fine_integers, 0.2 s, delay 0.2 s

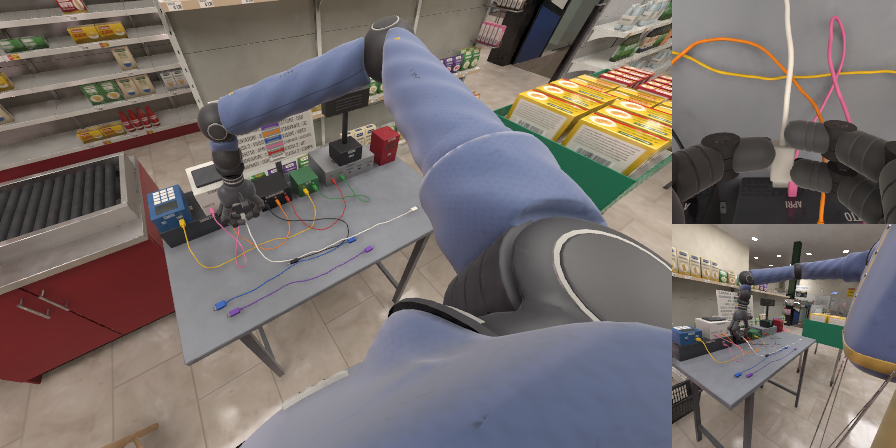R 772 -129 125, 5 9 -99, 9 99 9, 8, tips 0 -18 158, 15 9 159, -15 16 160. Base. Head -36 50. Camera 120 -53 786, 52 -38 -77, -59 -81 0
77224,-12868,12522,1470,30880,1416,783,0,-1779,15812,1517,940,15946,-1517,1570,15986,0,0,0,-6296,8678

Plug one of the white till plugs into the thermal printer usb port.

83576,-13517,11562,1520,30825,1340,0,0,-473,15058,1517,-81,15405,-1517,515,15470,0,-6,-6,-6290,8676
